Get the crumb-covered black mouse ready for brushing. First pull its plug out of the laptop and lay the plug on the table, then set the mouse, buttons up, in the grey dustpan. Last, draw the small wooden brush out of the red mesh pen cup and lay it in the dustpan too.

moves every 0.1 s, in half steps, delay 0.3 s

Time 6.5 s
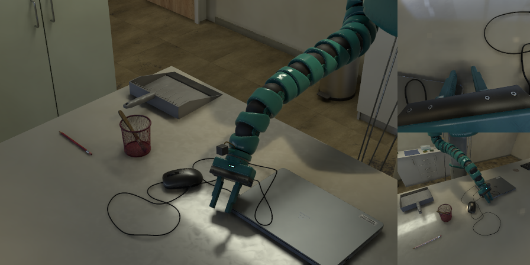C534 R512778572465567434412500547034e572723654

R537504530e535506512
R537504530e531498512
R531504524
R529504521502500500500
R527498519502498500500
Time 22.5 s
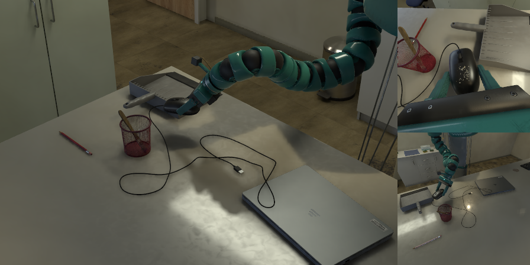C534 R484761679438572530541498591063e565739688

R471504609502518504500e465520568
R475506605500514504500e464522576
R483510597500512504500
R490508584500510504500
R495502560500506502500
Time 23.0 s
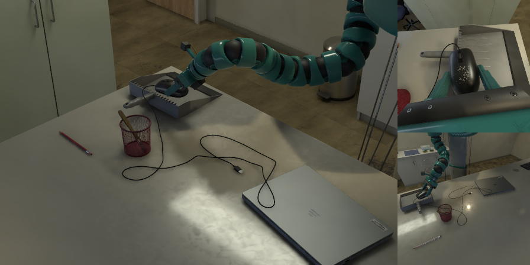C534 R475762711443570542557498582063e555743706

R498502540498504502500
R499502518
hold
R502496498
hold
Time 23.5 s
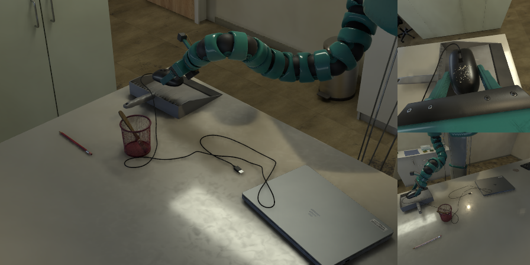C534 R472764726443570544562500579063e552745719

hold
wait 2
R502498496
hold
hold
R502502496
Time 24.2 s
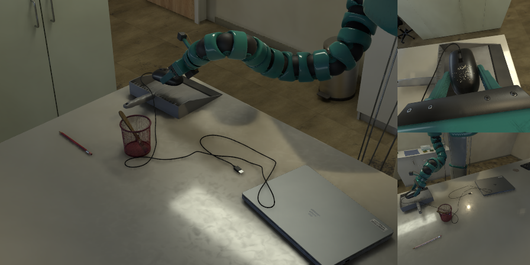C534 R472764726443570544562500579063e552745719

R502520492502504500500
R503542488502506500500
R504552490
R504552496500502500500
R502540498
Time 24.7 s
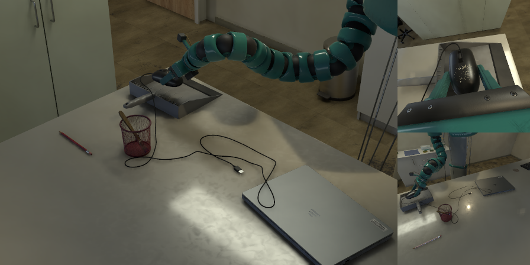C534 R472767725444569545563500578063e553748716

R502524498
R502508498
hold
R502498498
hold
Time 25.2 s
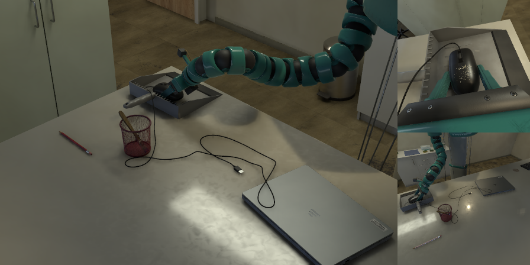C534 R472778724445570546564500577063e553754717

hold
R502498498500500500518
R502496498
hold
hold
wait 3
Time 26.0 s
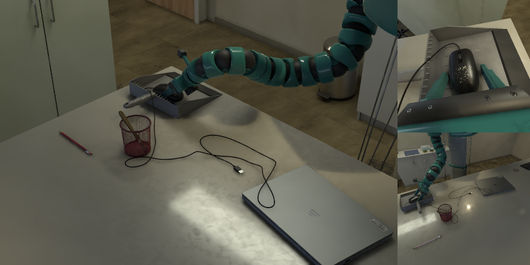C534 R472778724445570546564500577081e553753717

R502496500
R504482498
R508460494
R505440480500498502500
R498430464498494506500
R487436439496486508500
R476454417496478510500
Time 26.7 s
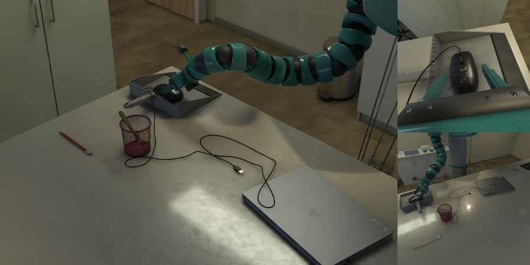C534 R473771723444569546563500577081e553749715

R469466404493474512500
R463468398491474514500
R463470398489474515500
R461470396489472515500
R461470398489470515500
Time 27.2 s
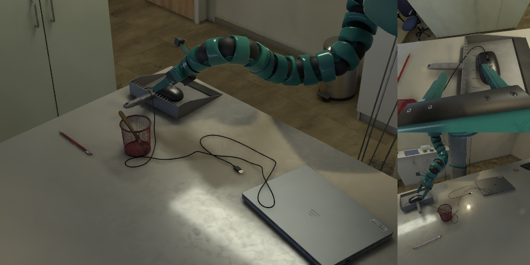C534 R466758702431566530548510587081e553742704

R463470396489470515500
R465470398489472515500e500480464
R467470396487472515500e498476464
R471470404487474513500
R474472419487478513500
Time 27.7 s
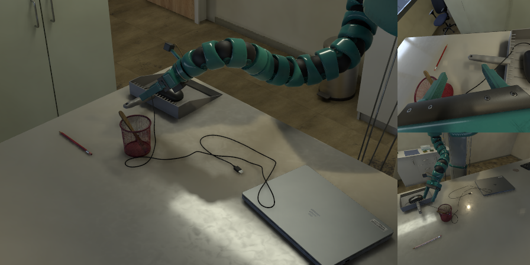C534 R455751675419558505523523595081e553737692

R479480435492482510500
R486486455494486506500
R493488472
R498498492498496502500
hold
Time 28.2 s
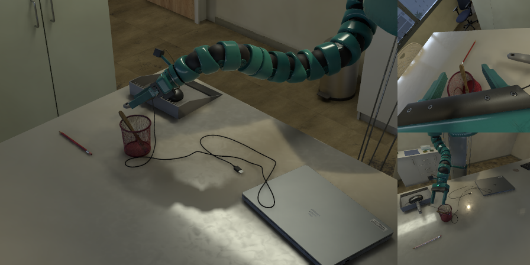C534 R448745654415551485503533594081e551731686

hold
hold
hold
hold
hold
hold
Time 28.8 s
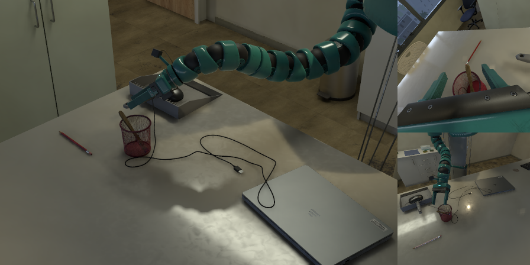C534 R448745653415550484501533594081e551731686

hold
R490516504500502500460
R478532505500504500460
R472534503500504502460
R476528499
R480518497500502500460
R484514497500500500500
R492504496
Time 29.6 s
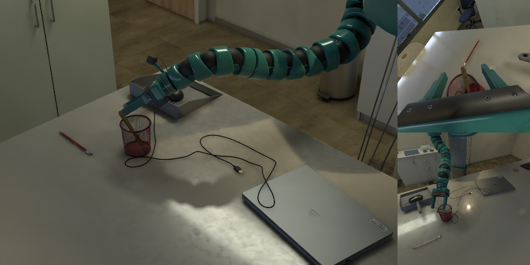C534 R442752654414550486503533594058e548730684

hold
hold
R502496500
R502498500
hold
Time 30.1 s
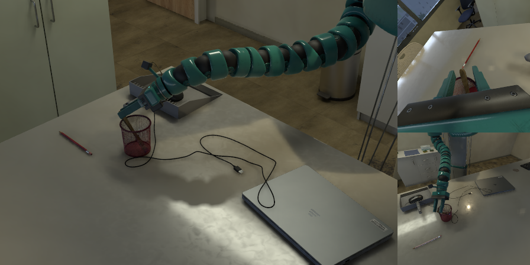C534 R440754653414550486504533594040e546727683

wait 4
R504496500
hold
hold
hold
R498500498500500500460
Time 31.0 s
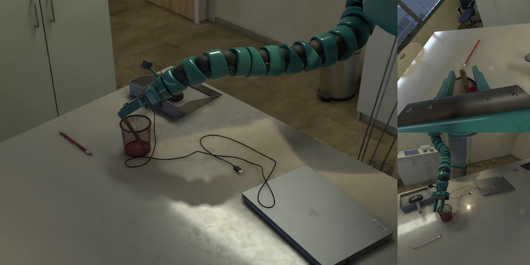C534 R440754653414550486504533594040e547727683

R496500496
hold
R500500502
hold
hold
R504500500
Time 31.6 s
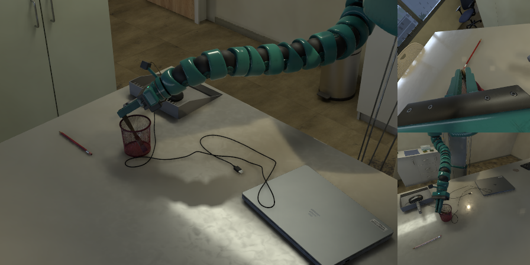C534 R439754653414550486503533594004e546726683

R504494500
R500474502
R496446504e492452498
R494420508e490430502
R494402508
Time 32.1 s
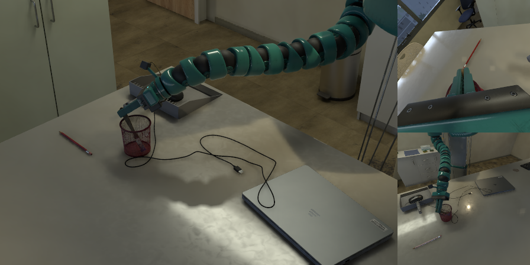C534 R438751653414550486504533594004e545724683

R497394516498500500500
R505404528496500498500e499418516
R511442559495504488500e501434528
R520488585495510478500e492478538
R525516595493510474500e490506546
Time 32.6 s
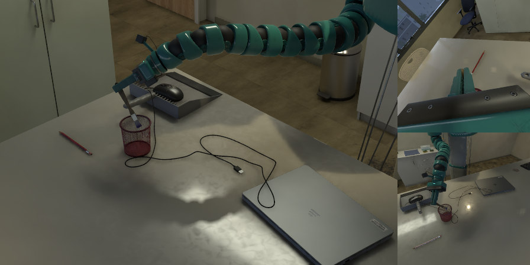C534 R437729656415550485503535594004e544705685

R529534596491510472500
R533538596489510471500
R539544594489508473500
R540546592487508475500
R538548592487508477500
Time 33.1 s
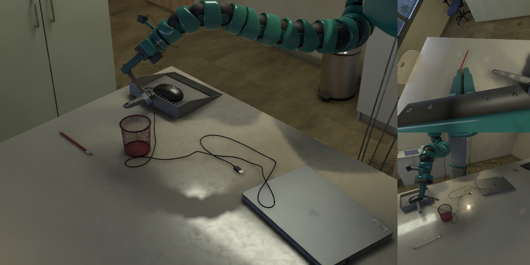C534 R443732680427567487519539590004e544703696

R534550592487508479500
R534552592487508479500
R534550588485508481500
R534548590485508483500e449670688
R533552594483508483500e447668714
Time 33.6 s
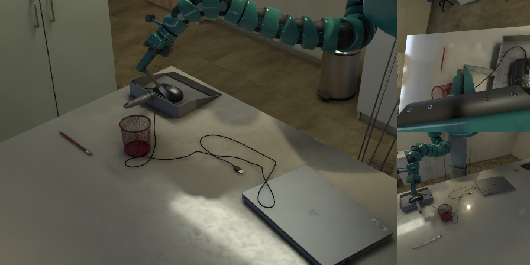C534 R452745705440578482533545583004e546704712

R555588597479504475500e461656728
R581624606476500465500e482644733
R594630615474500461500e499614714
R589608613476502461500
R563564593481504471500
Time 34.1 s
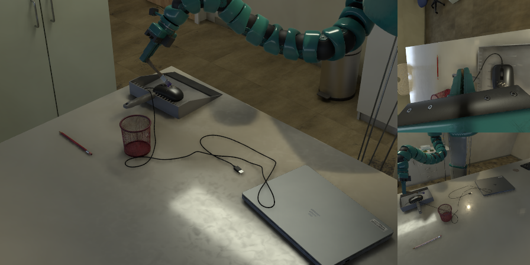C534 R454749724444580478544551574004e539725742

R535528556487502481500
R520516533493502488500
R511508519496502494500
hold
R504498500
